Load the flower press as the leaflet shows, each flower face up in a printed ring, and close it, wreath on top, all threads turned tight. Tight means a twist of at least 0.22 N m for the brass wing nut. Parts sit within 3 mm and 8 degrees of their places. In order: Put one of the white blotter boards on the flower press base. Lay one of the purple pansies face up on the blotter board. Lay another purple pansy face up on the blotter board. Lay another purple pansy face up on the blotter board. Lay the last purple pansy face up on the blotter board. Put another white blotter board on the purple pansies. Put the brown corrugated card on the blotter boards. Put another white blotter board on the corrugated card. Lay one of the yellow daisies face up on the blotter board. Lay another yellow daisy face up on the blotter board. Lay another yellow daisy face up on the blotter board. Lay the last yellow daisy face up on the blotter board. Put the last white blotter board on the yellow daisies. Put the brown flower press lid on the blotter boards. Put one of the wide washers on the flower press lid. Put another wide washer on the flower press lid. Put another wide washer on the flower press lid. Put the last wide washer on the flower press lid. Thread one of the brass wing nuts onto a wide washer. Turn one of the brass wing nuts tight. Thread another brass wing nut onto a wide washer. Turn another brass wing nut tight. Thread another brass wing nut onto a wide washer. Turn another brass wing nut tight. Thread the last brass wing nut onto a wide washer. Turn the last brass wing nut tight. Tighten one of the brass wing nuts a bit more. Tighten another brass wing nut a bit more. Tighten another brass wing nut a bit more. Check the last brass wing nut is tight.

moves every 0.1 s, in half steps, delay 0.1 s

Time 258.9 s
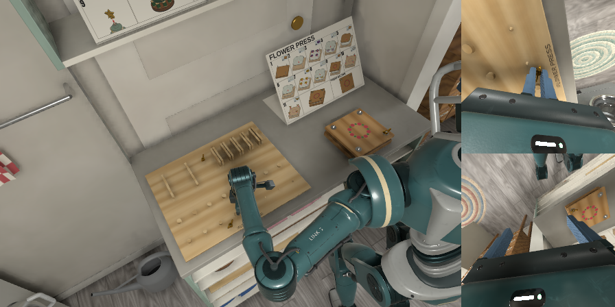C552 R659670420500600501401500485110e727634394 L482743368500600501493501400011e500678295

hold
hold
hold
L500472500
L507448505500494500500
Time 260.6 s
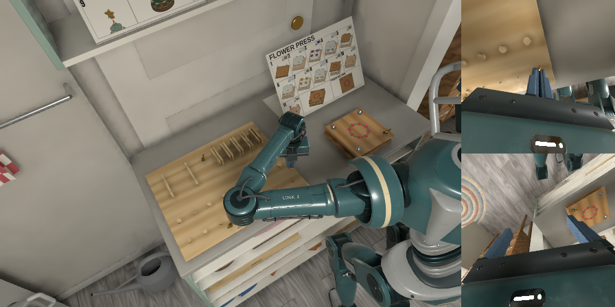C552 R659670420500600501401500485110e727634394 L525731406500600499600500507002e483681341

L598488587500406500500e526500653
L598488587500406500500e540494644
L596488583500404500500e551492632
L591490579500404500500
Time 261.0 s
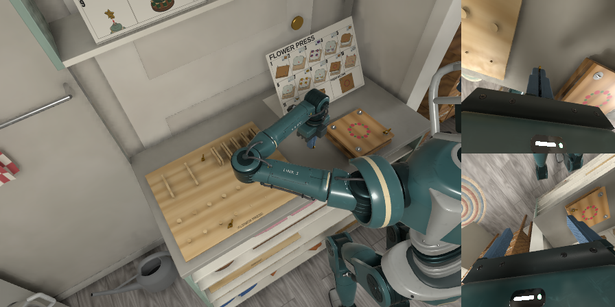C552 R659670420500600501401500485110e727634394 L546728425500600499571501570002e488682373

L588490577501404498500
L586490576501406498500
L581494572500410500500
L566506559500426500500
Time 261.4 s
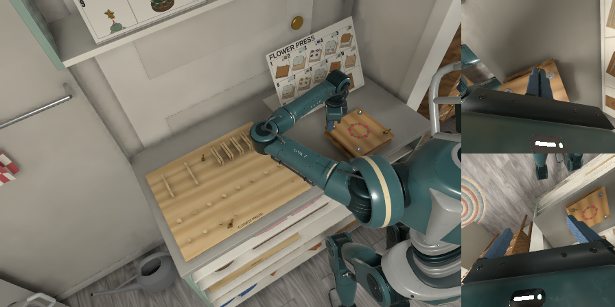C552 R659670420500600501401500485110e727634394 L565726441500600499508501600002e502680397

L546514542503448500500
L521512522503474500500
hold
L498500499500498500500
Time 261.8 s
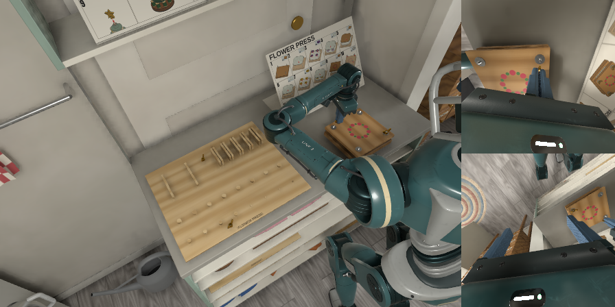C552 R659670420500600501401500485110e727634394 L574728449500600500476500597002e512681406

L498500499
hold
hold
hold
L490502497
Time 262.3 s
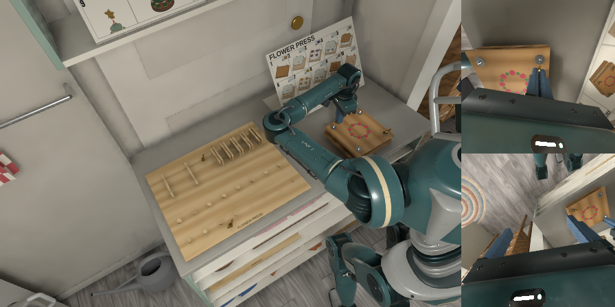C552 R659670420500600501401500485110e727634394 L574728449500600500475500597002e512681406

L481504496
L479506495
L483506496
L490504497
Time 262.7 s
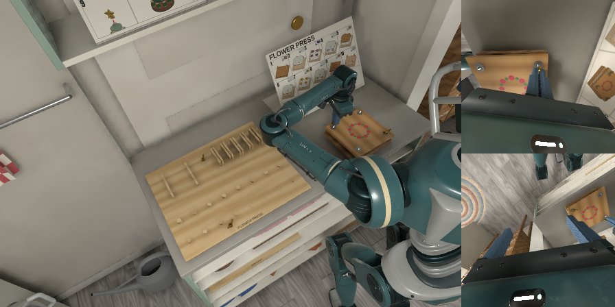C552 R659670420500600501401500485110e727634394 L570729448500600500475500597002e510681404

hold
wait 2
L502502501
L502506501
L502510501
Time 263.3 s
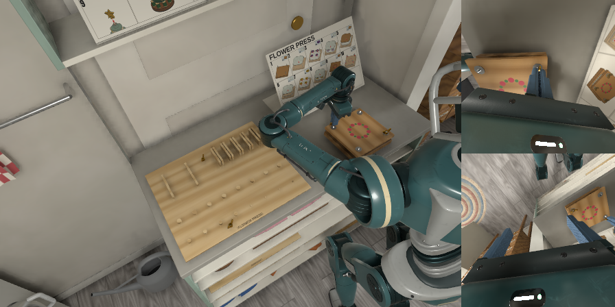C552 R659670420500600501401500485110e727634394 L569730448500600500475500597002e509682403

L500510500
L500508500
hold
hold
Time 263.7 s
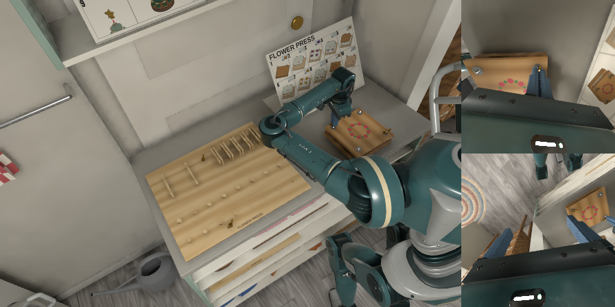C552 R659670420500600501401500485110e727634394 L569731448500600500475500597002e509682403

hold
hold
L502500501500548500500
L502502501500598500500
L502502501501616498500
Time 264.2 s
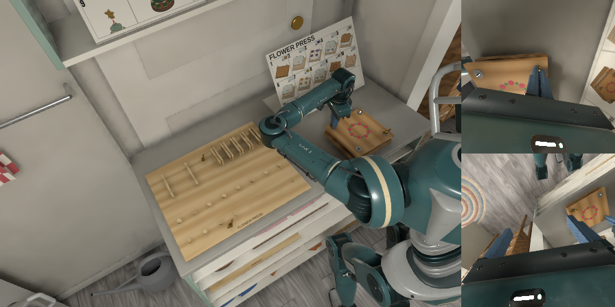C552 R659670420500600501401500485110e727634394 L569732448500600500489500599002e509683404

L503502502501620498500e498496499
L503502502501616498500
L503502502501618498500
L503502502501616498500
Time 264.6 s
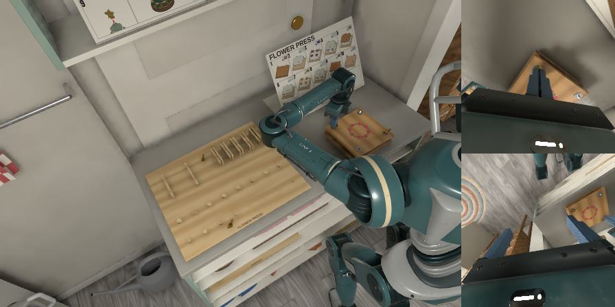C552 R659670420500600501401500485110e727634394 L569732448500600499570501572002e510682404

L503502502501616498500
L503502502501616498500
L504502501501618498500
L504502501501618498500
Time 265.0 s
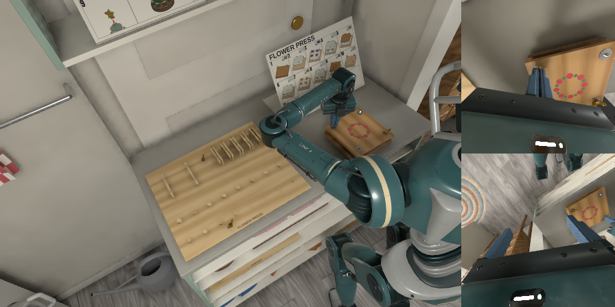C552 R659670420500600501401500485110e727634394 L570732448500600499600501503002e510683404

L504502501501620498500e499492502
L504502501501616498500
L504502501501618498500
L504502501501618498500
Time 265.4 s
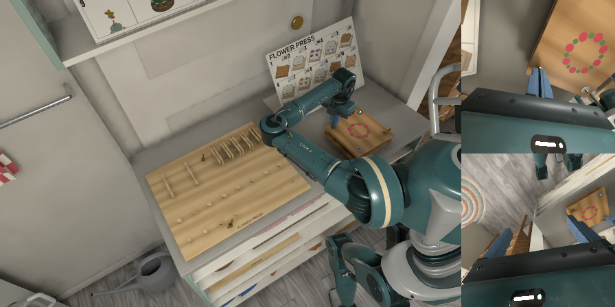C552 R659670420500600500401500485110e727635394 L570732448499600500558500418002e510682404

L503502500501618498500
L503502500500618497500
L503502500500618497500
L503502500500618497500
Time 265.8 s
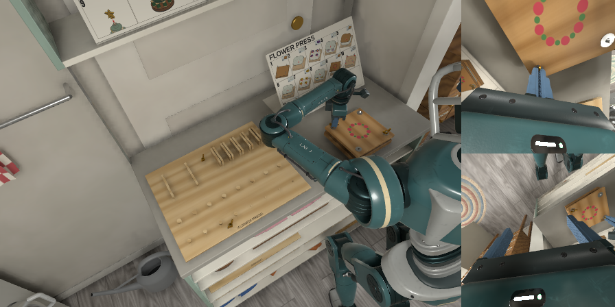C552 R659670420500600501401500485110e727635393 L570732448499600500473500404002e510682404

L503502500500620497500e497496498
L503502500500618497500
L501502498500618497500
L501502498498618499500
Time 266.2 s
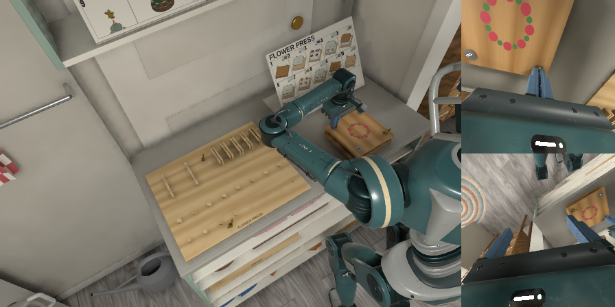C552 R659670420500600501401500485110e727634394 L570732448499600501408500460002e509682403

L500502500500616500500
L500502500500616500500
L502502501500610500500
L502502501500570500500
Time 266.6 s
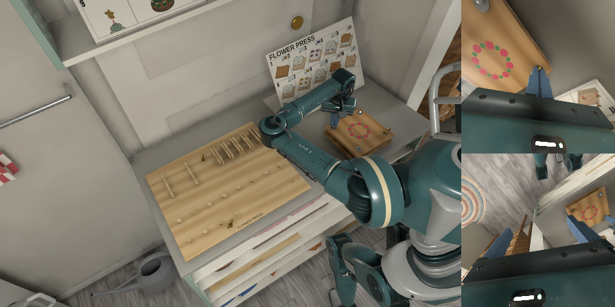C552 R659670420500600501401500485110e727634394 L570732448500600500411500545002e509682403

hold
L502502501500504500500
hold
hold
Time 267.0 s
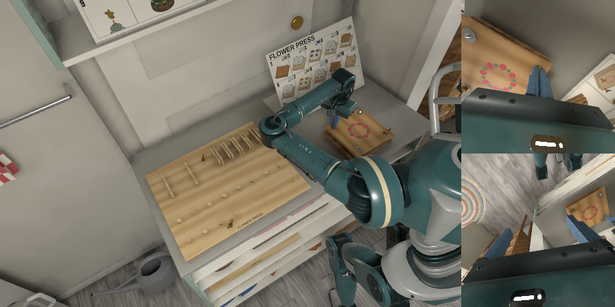C552 R659670420500600501401500485110e727634394 L570732448500600500429500570002e509683403

hold
L502500501500500500520
hold
L500500500500498500500
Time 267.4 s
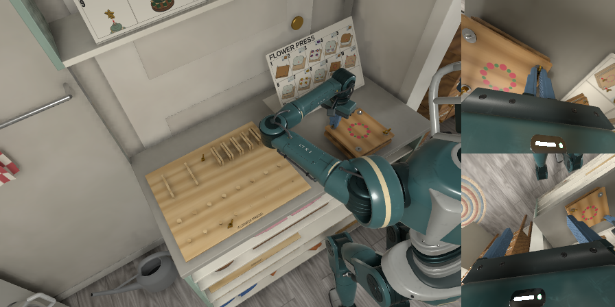C552 R659670420500600501401500485110e727634394 L570732448500600500429500571012e509683404

hold
L500498500500492500519
L500498500500450500500e498494499
L502498501500406500500
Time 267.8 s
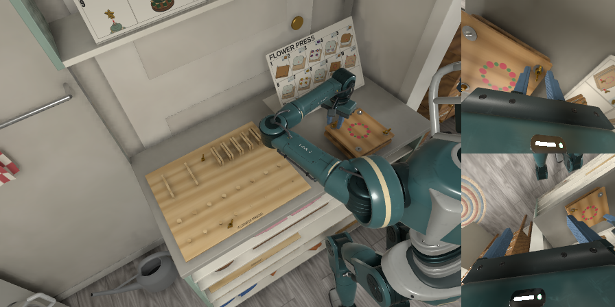C552 R659670420500600501401500485110e727634394 L570732448500600500424500565036e509683404

L502500501498386499500
L500500500498384499500
L500500500500382500500
L500500500500382500500
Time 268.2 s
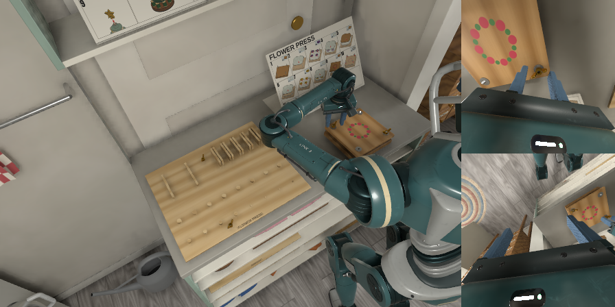C552 R659670420500600501401500485110e727634394 L570732448500600500401500485041e509682404

L500500500500384500500e499492502
L500500500500382500500
L500500500498384499500
L500498500498384499500
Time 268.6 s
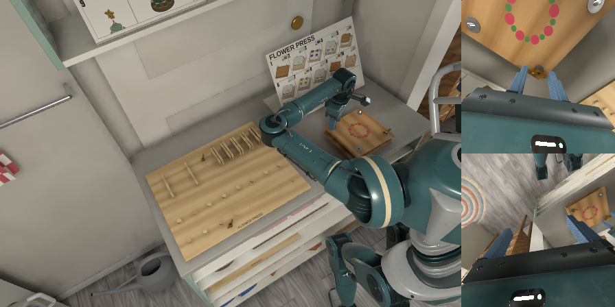C552 R659670420500600500401500485110e727634394 L570732448500600501449500414041e509681404

L500500500500382500500
L500500500500382500500
L500500500498384499500
L500500500497384500500
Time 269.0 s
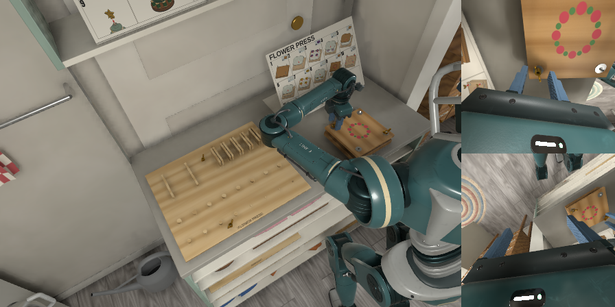C552 R659670420500600501401500485110e727634394 L570732448500600500535500406041e509682404

L500500500499382502500
L500500500500380500500
L500500500500382500500e497492500
L500500500500382500500
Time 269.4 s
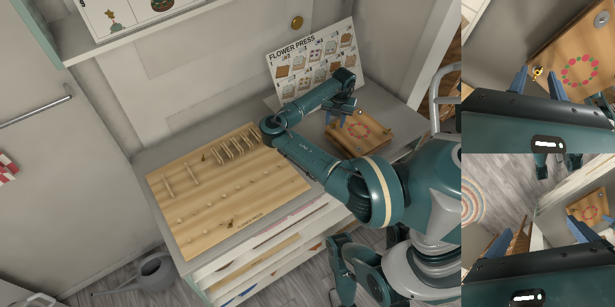C552 R659670420500600501401500485110e727634394 L570732448500600500595500468041e510682404

L500500500500380500500
L500500500498382499500
L500500500498382499500
L500500500499384502500
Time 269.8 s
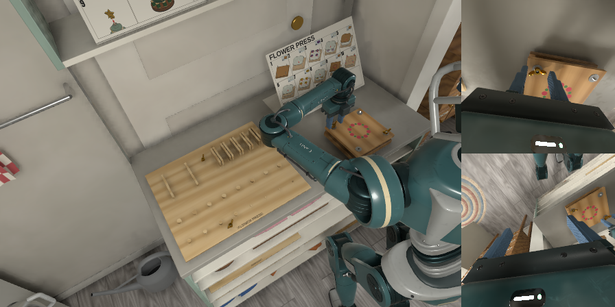C552 R659670420500600501401500485110e727634394 L570732448501600500584500554041e509682404

L500500500499382502500
L500500500500382500483
L500500500500384500500
L500500500498390499460
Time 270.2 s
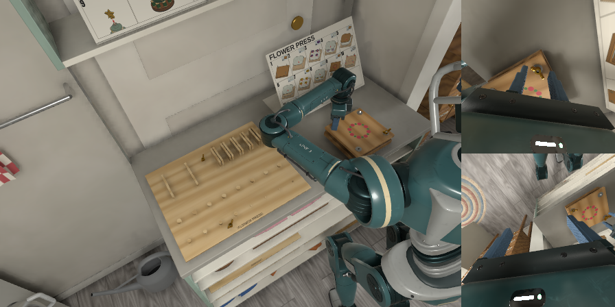C552 R659670420500600501401500485110e727634394 L570732448500600500511500599041e509682404

L500500500498432499500
L500502500500476500500
L500500500500496500500
hold
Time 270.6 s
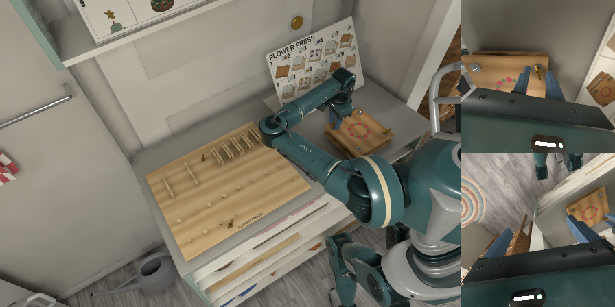C552 R659670420500600501401500485110e727634394 L570732448500600500470500595027e509682404

L500500500
hold
hold
hold
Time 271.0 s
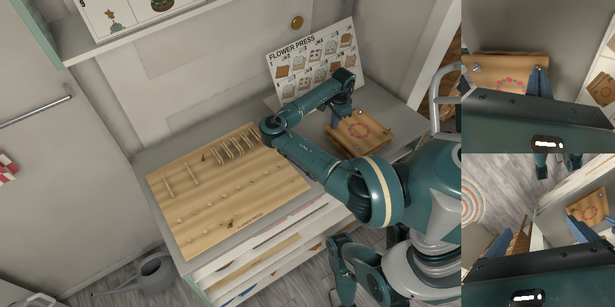C552 R659670420500600501401500485110e727634394 L570732448500600500470500595003e509682404

hold
L500500500500508500500
L500500500500550500500
L500500500500594500500e499492502
L500500500500612500500
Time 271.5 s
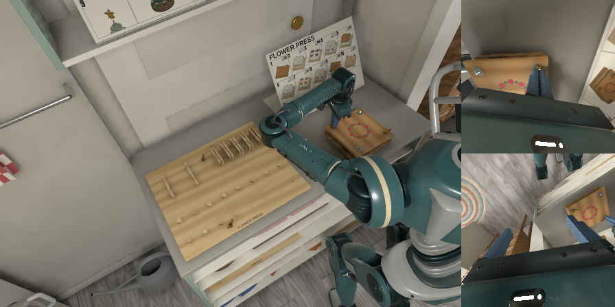C552 R659670420500600501401500485110e727634394 L570732448500600500486500599002e509682404

L500500500502616501500
L500500500503618500500
L500500503501618498500
L500500503500620500500
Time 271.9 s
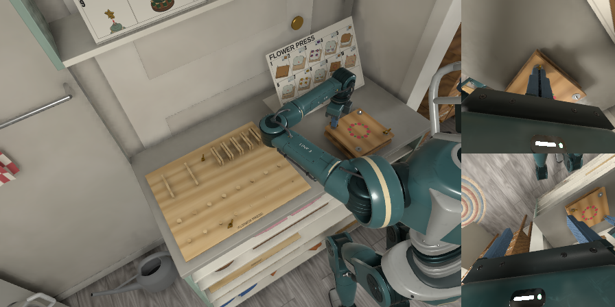C552 R659670420500600501401500485110e727634394 L570732448500600500566500575002e509682404

L500500503503618500500
L502500501501618498500
L502500501501618498500e497492500
L502502501501620498500
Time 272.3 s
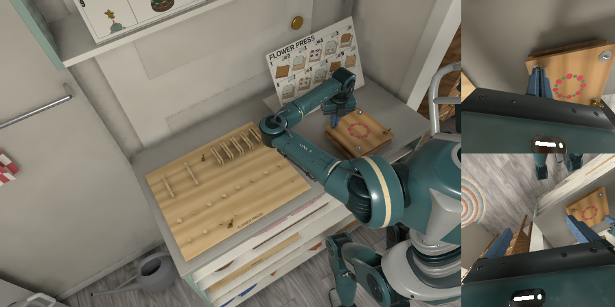C552 R659670420500600501401500485110e727634394 L570732448500600499600500496002e510682404

L503502502501620498500
L503502502501620498500
L504502501501620498500
L504502501501620498500
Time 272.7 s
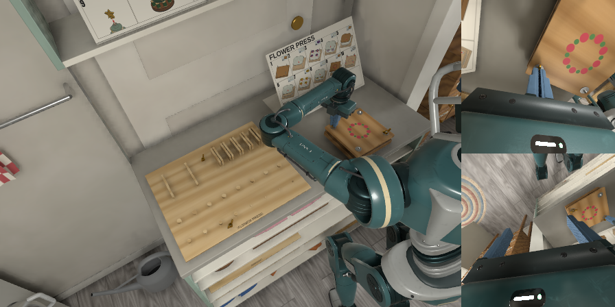C552 R659670420500600501401500485110e727634394 L569732448499600499560500420002e510682404

L504502501501618498500
L504502501500618497500
L506502499500618497500
L506502499500618497500e497498498
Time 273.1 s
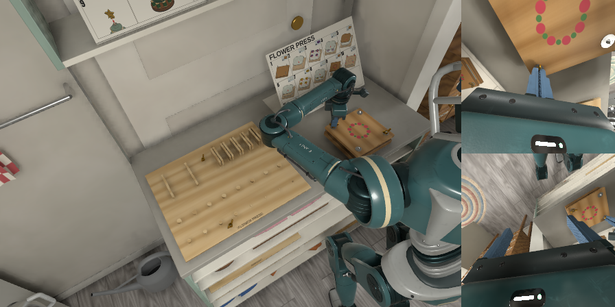C552 R659670420500600501401500485110e727634394 L569732448499600500475500403002e510682404

L504502498500620497500
L504502498500620497500
L504502498498620499500
L504502498498620499500
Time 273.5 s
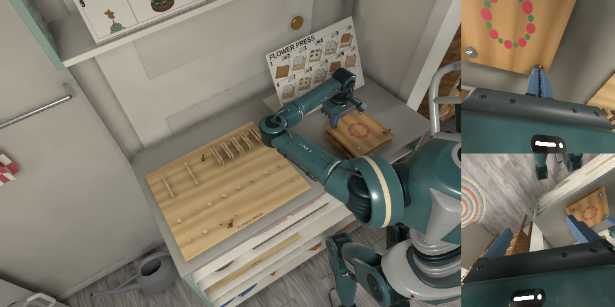C552 R659670420500600501401500485110e727634394 L570732448500600501409500458002e509682404

L502502497500618500500
L502502497500620500500e498498499
L502502497500610500500
L502502497500568500500
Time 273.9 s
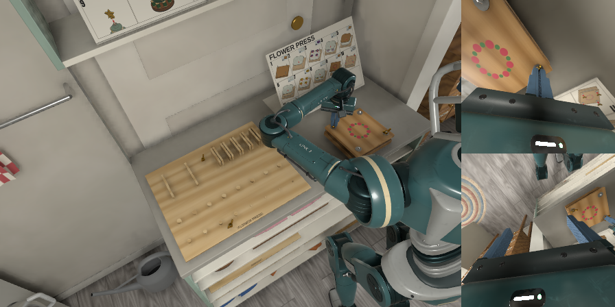C552 R659670420500600500401500485110e727634394 L570732448500600500411500546002e509682404

hold
L501502498498504499500
hold
hold
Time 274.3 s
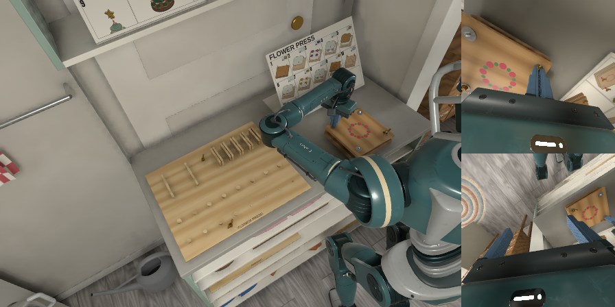C552 R659670420500600501401500485110e727634394 L570732448500600500429500570002e510682404

L500502497500500500520
hold
hold
L500500500
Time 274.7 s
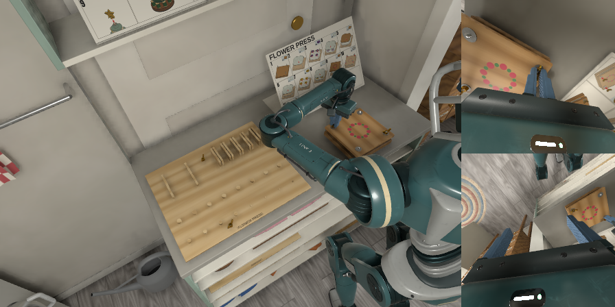C552 R659670420500600500401500485110e727634394 L570732448500600500429500570012e509682404

hold
hold
L500500500500492500519
L500500500500450500500
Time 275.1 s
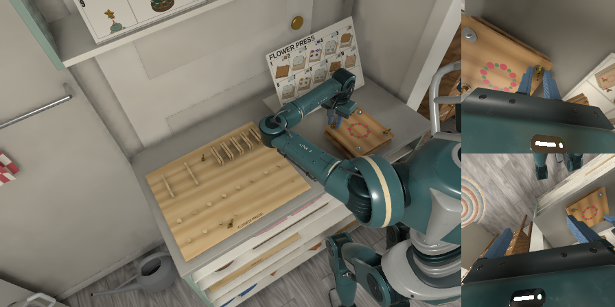C552 R659670420500600501401500485110e727634394 L570732448500600500428500570022e509682403

L500500500500406500500
L500500500500386500500
L500500500498382499500e499492502
L500500500498380499500
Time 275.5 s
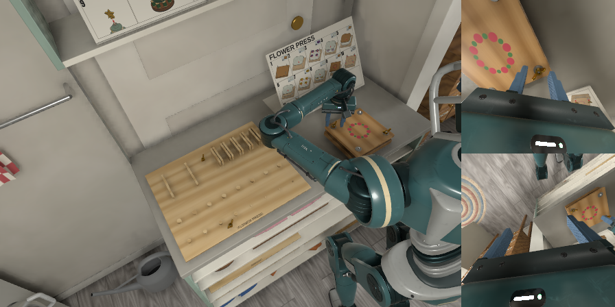C552 R659670420500600501401500485110e727634394 L570732448500600500400500509041e509682403

L500498500497380500500
L500498500500382500500
L500500500500382500500
L500500500500382500500
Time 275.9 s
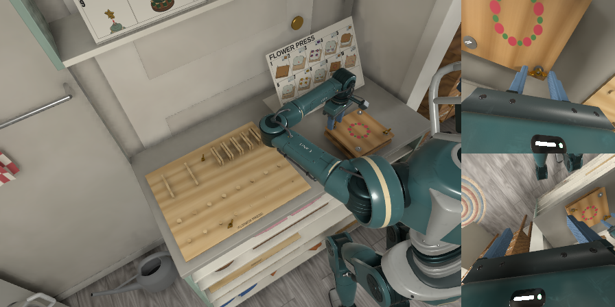C552 R659670420500600501401500485110e727634394 L570732448500600500431500427041e509681404

L500500500500384500500
L500500500498384499500
L500500500498382499500
L500500500499382502500
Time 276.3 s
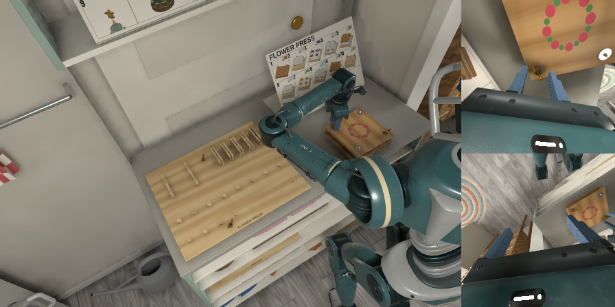C552 R659670420500600501401500485110e727634394 L570732448500600500513500401041e509682404

L500500500499382502500
L500500500500382500500
L500500500500382500500
L500500500500380500500e497496498
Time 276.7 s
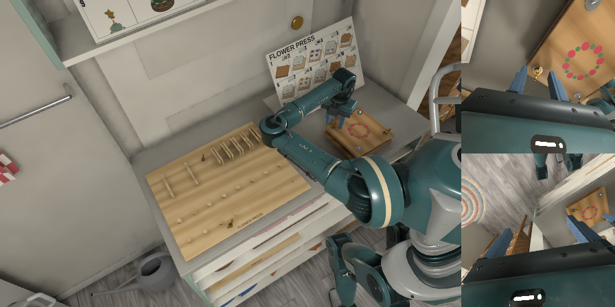C552 R659670420500600501401500485110e727634394 L570732448500600500585500448041e510682404

L500502500500382500500
L500500500500382500500
L500500500498384499500
L500500500498382499500
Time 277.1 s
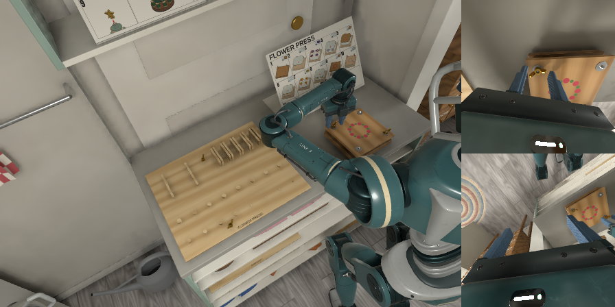C552 R659670420500600501401500485110e727634394 L570732448500600500594500533041e509682404

L500500500499380502500
L500500500499382502500e499492502
L500500500500382500483
L500500500500384500500
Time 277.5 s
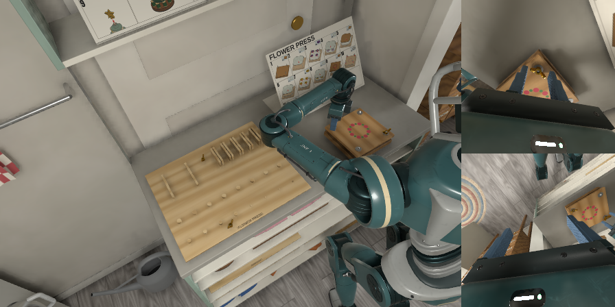C552 R659670420500600500401500485110e727634394 L570732448500600500533500595041e510682404

L500498500500390500463
L500500500498430499500
hold
hold
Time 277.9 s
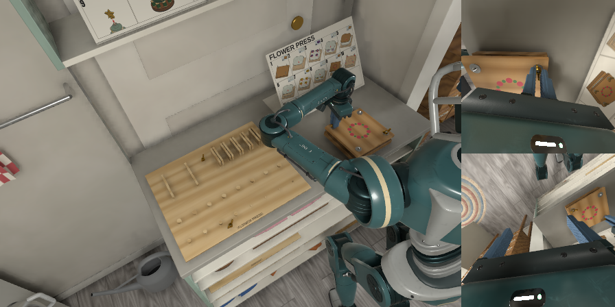C552 R659670420500600500401500485110e727634394 L570732448500600500470500595006e509682404

hold
L500500500500500500500
L500500500500508500500
L500500500500550500500
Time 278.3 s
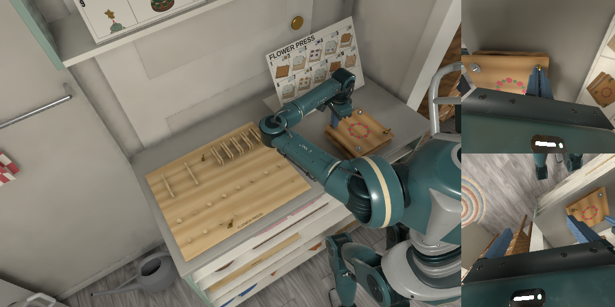C552 R659670420500600501401500485110e727634394 L570732448500600500470500596002e509682403

L501500498500594500500
L500500500502612501500
L500500500502618501500
L500500500502618501500
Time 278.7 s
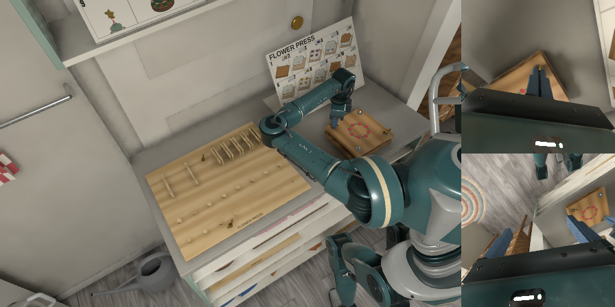C552 R659670420500600501401500485110e727634394 L570732448500600500538500592002e509682404

L500500500502618501500e500494500
L502500501503616500500
L502500501503618500500
L502500501503618500500
